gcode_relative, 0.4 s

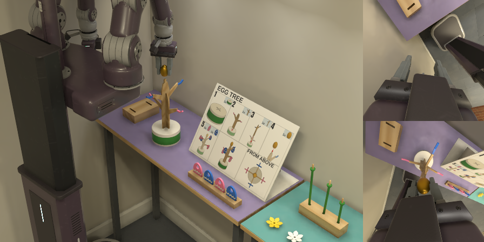R 419 -24 1100, 1 0 -100, 49 -87 0, 32. L 275 243 1091, 1 0 -100, -76 -66 -1, 61. Base. Camera -990 -1382 2130, 62 56 -54, 67 -74 0

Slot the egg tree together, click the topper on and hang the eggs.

T1 G91 G1 X-2.0 Y-2.3 Z-4.8 A0.0 B0.0 C0.0 S22.2
